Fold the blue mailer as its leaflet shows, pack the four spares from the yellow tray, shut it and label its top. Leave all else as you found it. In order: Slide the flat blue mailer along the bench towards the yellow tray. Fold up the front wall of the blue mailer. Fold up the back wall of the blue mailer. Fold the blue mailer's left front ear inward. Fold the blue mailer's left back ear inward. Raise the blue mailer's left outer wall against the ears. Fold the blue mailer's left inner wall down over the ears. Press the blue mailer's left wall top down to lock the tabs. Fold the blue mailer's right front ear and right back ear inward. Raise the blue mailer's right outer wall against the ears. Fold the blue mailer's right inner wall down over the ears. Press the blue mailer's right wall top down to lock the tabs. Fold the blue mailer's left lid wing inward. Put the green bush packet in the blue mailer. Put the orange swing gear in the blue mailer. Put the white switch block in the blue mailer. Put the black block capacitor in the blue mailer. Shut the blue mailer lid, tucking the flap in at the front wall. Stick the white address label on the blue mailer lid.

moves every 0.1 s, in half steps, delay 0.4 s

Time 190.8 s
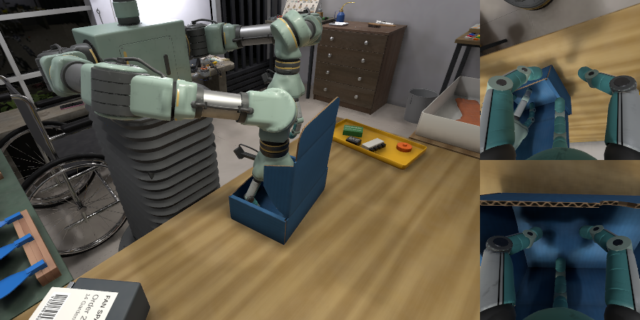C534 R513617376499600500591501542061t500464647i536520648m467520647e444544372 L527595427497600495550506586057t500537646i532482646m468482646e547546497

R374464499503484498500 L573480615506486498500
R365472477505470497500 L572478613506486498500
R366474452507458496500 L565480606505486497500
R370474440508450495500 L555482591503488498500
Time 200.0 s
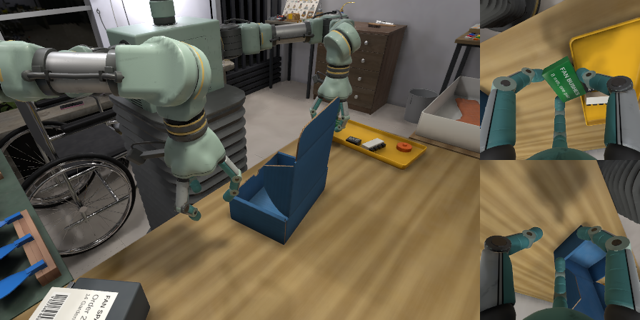C534 R480590348505599513541486590058t500463646i532518647m468519646e406528343 L554606445500600500566500575050t500535647i527484646m472484646e576551514

L368476385498546501500
L386486369500546500500
L414494353501542502500i493509497
L447500344500538500500
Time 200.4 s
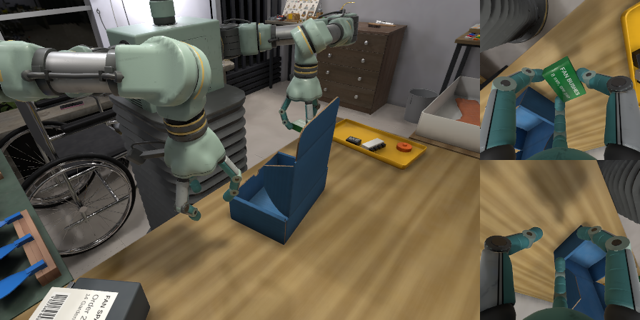C534 R480590348505599513541486590058t500463646i532518647m468519646e406528343 L530600430500600500583500556050t500535647i527484646m472484646e574548488

L503502347498528501500
L553510360
L577534390t500487496i494508497m508510496
L572564424
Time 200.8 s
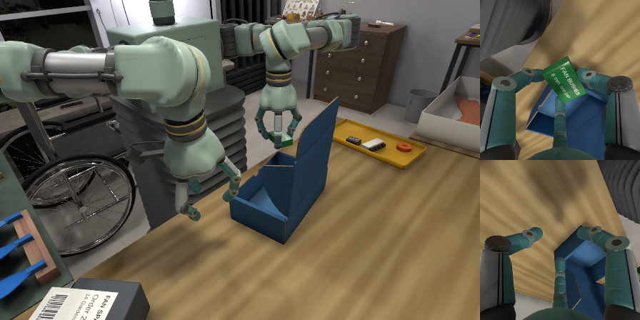C534 R480591348505599513541486590058t500463646i532518647m468519646e406528343 L516600407500600501593499536050t500535647i527484646m472484646e564545461

L548590460
L525602484
L509592499
L502570503
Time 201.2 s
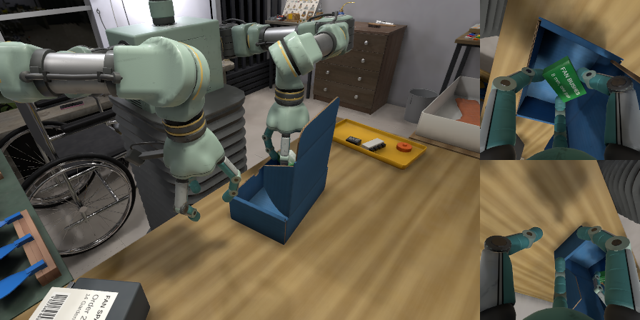C534 R480591348505599513541486590058t500463646i532518647m468519646e406528343 L525604390499600501595500531050t500535647i528484646m472484646e558546452

L500540504
Li494509498m507511497
L501504502
hold
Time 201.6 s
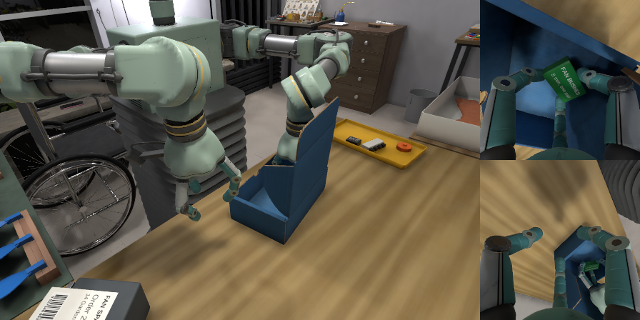C534 R480591348505599513541486590058t500463646i532518647m468519646e406528343 L528620387500600500595500531050t500535647i528484646m472484646e558556451

hold
L499498503i489506496m513506496
hold
L500498504
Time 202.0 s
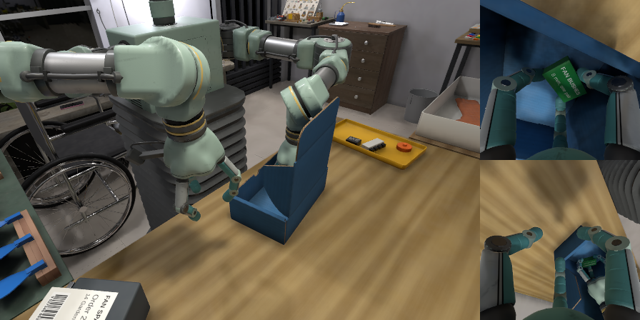C534 R480590348505599513541486590058t500463646i532518647m468519646e406528343 L528622387500600500595500531051t500536647i528485646m471485646e558557451

L502498506
Lt500488497i489508496m510509496
hold
hold
hold
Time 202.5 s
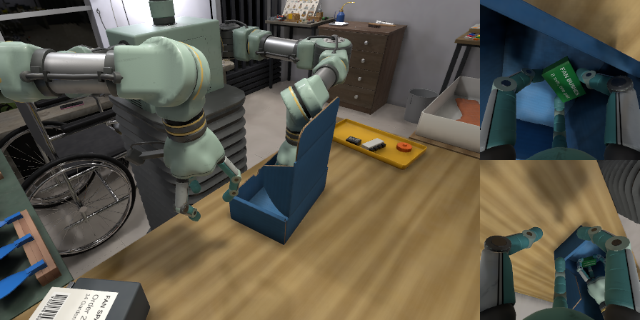C534 R480591348505599513541486590058t500463646i532518647m468519646e406528343 L528622387500600500595500531050t500535646i527483646m473483646e558557451

Lt500494498i495504498m505505498
Lt500499500i500500501m501500500
Lt500501500i501499500m499499500
Lt500502500i502499500m498498500
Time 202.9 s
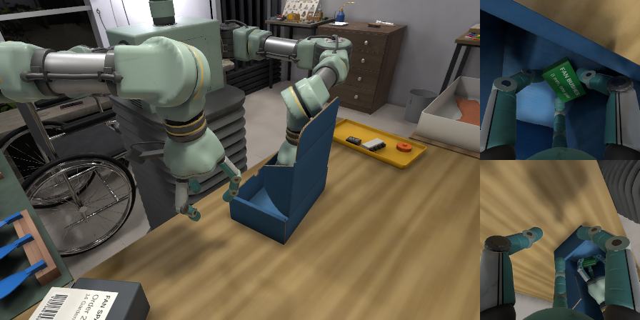C534 R480591348505599513541486590058t500463646i532518647m468519646e406528343 L528622387500600500595500531050t500535646i527483646m473483646e558557451

Lt500503500i503499500m497499500
Lt500503500i503499500m497499500
Lt500503500i503499500
Lt500501500i504498500m497499500
Lm497499500
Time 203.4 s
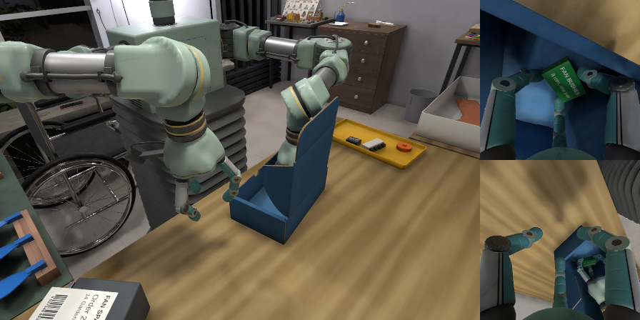C534 R480591348505599513541486590058t500463646i532518647m468519646e406528343 L528622387500600500595500531056t500538647i529482646m470481646e558557451

Li503499500
hold
hold
L499480503
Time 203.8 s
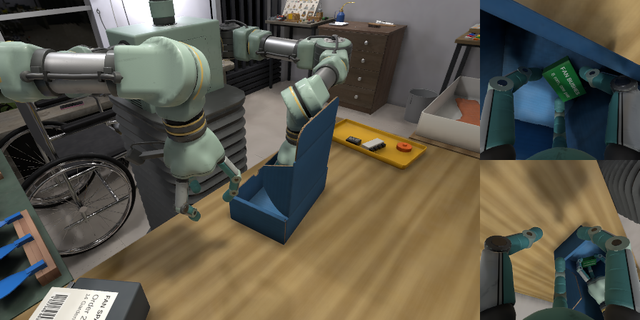C534 R480591348505599513541486590058t500463646i532518647m468519646e406528343 L528622387500600500595500531062t500540647i533480646m467481646e558557451

L499450503
L495412508
L486382519
L461384546
L426412582
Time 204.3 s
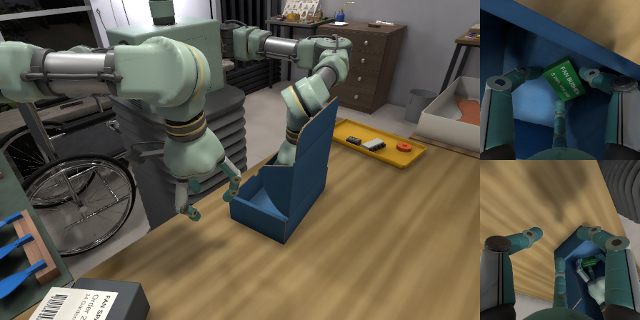C534 R480591348505599513541486590058t500463646i532518647m468519646e406528343 L528620387500600500595500531063t500540647i534480646m466480646e558556451

L420450591
L441478568
hold
hold
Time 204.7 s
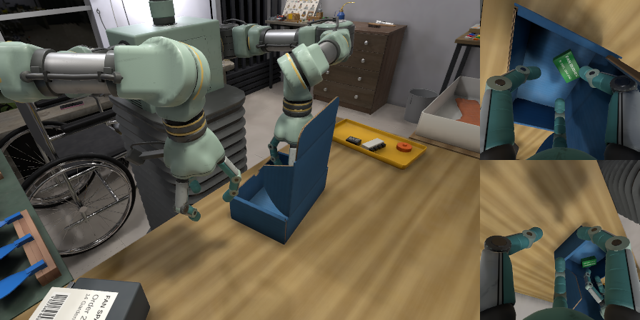C534 R480590348505599513541486590058t500463646i532518647m468519646e406528343 L523603393500600500595500531063t500540647i534480646m466480646e559545453

hold
hold
L504494554500506500500t500496500i497502500m503502500
L514492607500514500500t500495500i496503500
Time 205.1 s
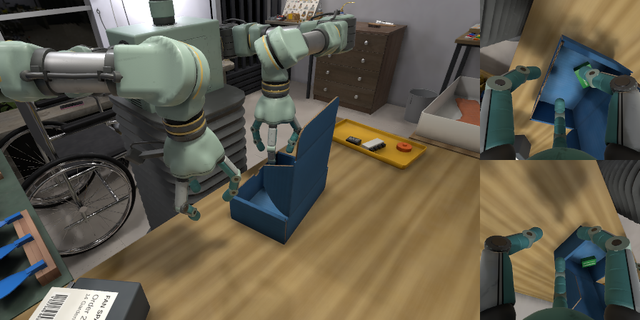C534 R480591348505599513541486590058t500463646i532518647m468519646e406528343 L516600401500600500595500531063t500540647i534480646m466480646e560544455

L541492647500522500500t500495500m504502500
L570494655500526500500t500495500i496503500m504502500
L607500631500528500500t500495500i496502500m503502500
L635506601501530502500i496502500m503502500
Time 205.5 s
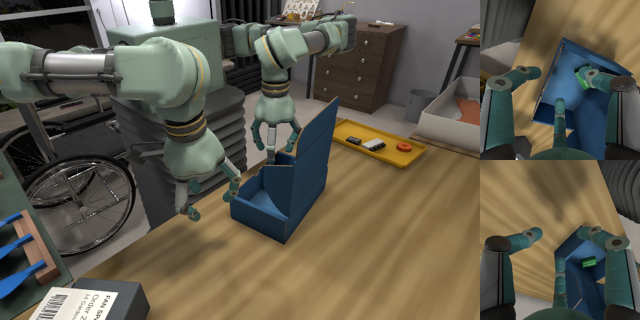C534 R480591348505599513541486590058t500463646i532518647m468519646e406528343 L516600407500600500596500529059t500537647i532481646m468481646e563544459

L658512566501530502500t500497499i497502499m503502499
L670514541502530499500t500493498i492505498m508505498
L677514525502528499500t500501500i499500500m501501500
L678514520501528497500t500502501i501499501m499500501
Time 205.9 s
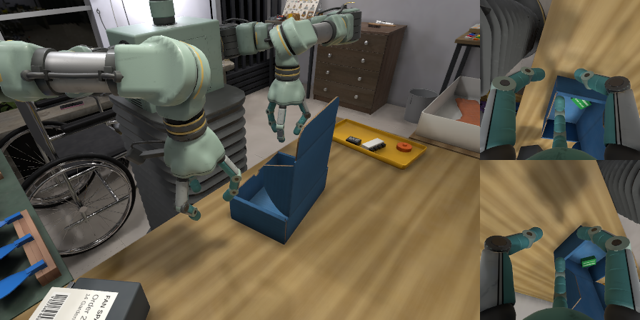C534 R480590348505599513541486590058t500463646i532518647m468519646e406528343 L531600428500600499599500514048t500531647i528484646m472483646e573543484

L680514519499528498500
L678514520499530498500
L679514522499530498500
L678514520501530497500
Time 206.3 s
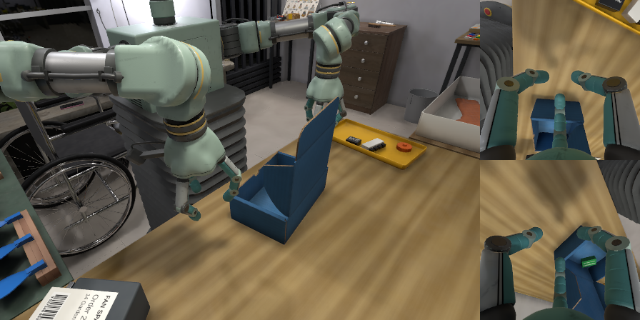C534 R480590348505599513541486590058t500463646i532518647m468519646e406528343 L562603433499600500600501496044t500530647i525485646m474485646e576543502

L678514520501528497500
L672514517501528497500
L652512515499524498500
L623508512499522498500
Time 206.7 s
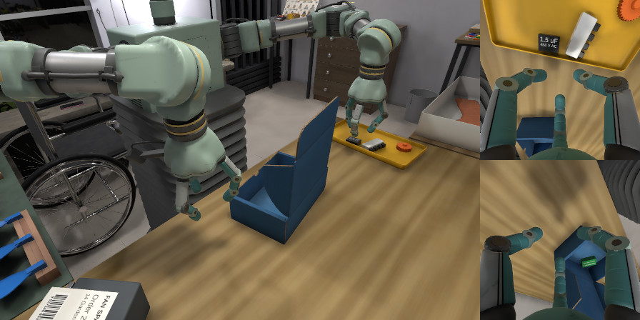C534 R480590348505599513541486590058t500463646i532518647m468519646e406528343 L588605436499600500598501482045t500531647i526485647m473485646e576543506

L576504508
L537500503
hold
hold
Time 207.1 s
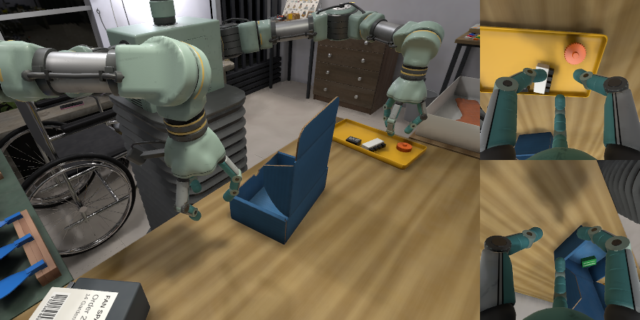C534 R480590348505599513541486590058t500463646i532518647m468519646e406528343 L614608439498600500595501469045t500531647i526485647m473485646e576545498

L497496499501500497500
hold
hold
hold
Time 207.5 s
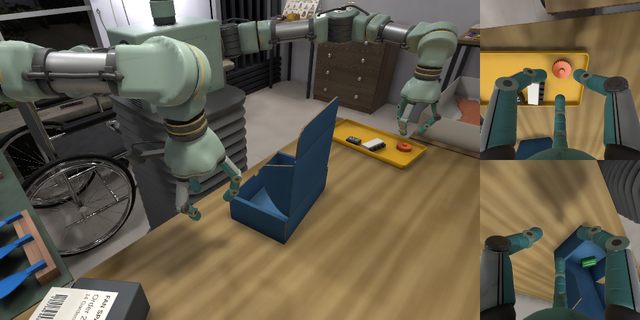C534 R480590348505599513541486590058t500463646i532518647m468519646e406528343 L619608439499600500594501466045t500531647i526485647m473485646e575545495

hold
hold
L494498499
hold
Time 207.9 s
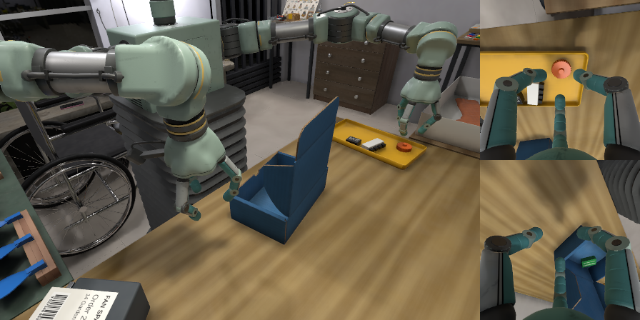C534 R480590348505599513541486590058t500463646i532518647m468519646e406528343 L619608439500600500594500466045t500531647i526485647m473485646e575545495

hold
hold
L498496501
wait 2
L500528500
